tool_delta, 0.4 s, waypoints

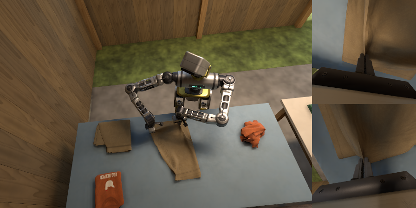R -124 1398 592, 0 100 0, 19 0 -98, 5. L 102 1395 649, 0 100 -1, -98 0 -22, 2. Base. Camera 1426, -6 85 52, 100 6 0

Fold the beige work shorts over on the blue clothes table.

R510489499500500505502 L497487499501499505502 B500500500
